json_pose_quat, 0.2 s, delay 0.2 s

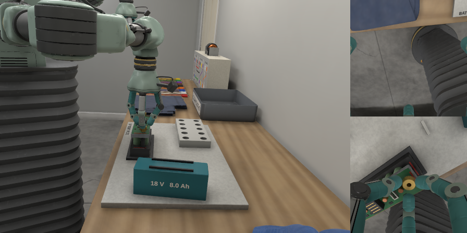R 332 -396 127, 0 0 -100, -100 -2 0, 22, tips 0 -19 147, 16 10 147, -16 10 147. L 440 103 331, 0 0 -100, 0 -100 0, 142, tips 0 82 147, 71 -41 147, -71 -41 147. Base. Camera 60 -1074 379, 46 83 -30, 88 -47 6
{"right": {"position": [0.332, -0.396, 0.127], "rotation": [0.002, 0.713, -0.701, 0.000], "gripper": 0.022, "thumb": [0.000, -0.019, 0.147], "index": [0.016, 0.010, 0.147], "middle": [-0.016, 0.010, 0.147]}, "left": {"position": [0.440, 0.103, 0.331], "rotation": [0.000, -1.000, 0.000, 0.001], "gripper": 0.142, "thumb": [0.000, 0.082, 0.147], "index": [0.071, -0.041, 0.147], "middle": [-0.071, -0.041, 0.147]}, "base": [0.000, 0.000, 0.000]}

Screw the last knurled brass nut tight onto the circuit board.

{"right": {"position": [0.331, -0.395, 0.127], "rotation": [0.001, 0.969, -0.247, 0.000], "gripper": 0.023, "thumb": [0.000, -0.020, 0.147], "middle": [-0.017, 0.010, 0.147]}}
